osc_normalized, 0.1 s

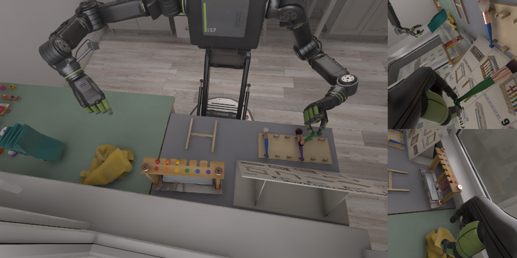R 473 -369 293, 1 0 -100, 62 78 1, 22, tips 15 21 124, 15 72 125, 7 44 74, -10 40 66, -21 39 60. L 397 375 188, 98 0 -17, 0 100 -1, 4, tips 15 -32 124, 16 -57 126, 7 -45 63, -10 -42 55, -22 -42 51. Base. Camera 819 71 871, -46 -17 -87, -20 98 -8

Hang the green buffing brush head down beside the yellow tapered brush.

[0.000, 0.000, 0.000, 0.000, 0.000, 0.000, 0.55, 0.000, 0.000, 0.000, 0.000, 0.000, 0.000, 0.000, 0.000, 0.000, 0.000, 0.000, 0.000, 0.000, 0.000, 0.000, 0.037, -0.135, 0.008, -0.005, -0.019, -0.021, 1.00, 0.000, 0.000, 0.000, 0.000, 0.000, 0.000, 0.000, 0.000, 0.000, 0.000, 0.000, 0.000, 0.000, 0.000, 0.000, 0.000, 0.000, 0.000]
